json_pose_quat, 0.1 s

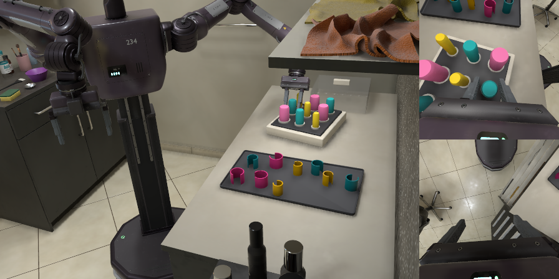R 539 -133 328, 0 0 -100, 0 100 0, 110. L 143 628 88, 45 -34 -83, -61 -79 0, 43. Base. Camera 1476 4 780, -85 17 -49, 24 97 -9
{"right": {"position": [0.539, -0.133, 0.328], "rotation": [0.001, 0.000, -1.000, 0.001], "gripper": 0.110}, "left": {"position": [0.143, 0.628, 0.088], "rotation": [0.095, 0.905, -0.307, 0.280], "gripper": 0.043}, "base": [0.000, 0.000, 0.000]}

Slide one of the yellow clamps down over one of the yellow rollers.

{"right": {"rotation": [0.000, 0.000, -1.000, 0.000]}, "left": {"position": [0.143, 0.628, 0.089]}}
